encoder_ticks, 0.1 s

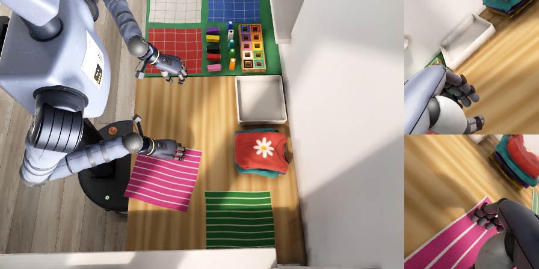R joints -35 6 -19 124 -16 -51 15, 292 -122 775, 2 0 -100, 99 13 2, 84, tips 15 -3 124, 21 96 125, 4 97 125, -12 96 122, -27 95 106. L joints -3 50 -53 138 -13 -71 64, 324 153 863, 10 -2 -99, -99 14 -10, 20, tips 15 -29 124, 21 -64 125, 4 -65 125, -12 -65 122, -28 -67 109. Torso joints 774. Base. Camera 403 -534 1985, 2 37 -93, 100 -3 1
1644,2113,1833,3458,1869,1462,2218,84,15,-3,124,21,96,125,4,97,125,-12,96,122,-27,95,106,2016,2612,1440,3617,1897,1237,2774,20,15,-29,124,21,-64,125,4,-65,125,-12,-65,122,-28,-67,109,774,0,0,2048

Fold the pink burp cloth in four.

1678,2110,1783,3434,1822,1442,2268,84,15,-3,124,21,95,126,4,97,125,-12,96,122,-27,95,106,2016,2612,1440,3616,1897,1238,2774,20,15,-29,124,21,-64,125,4,-64,124,-12,-65,122,-28,-67,109,775,0,0,2048
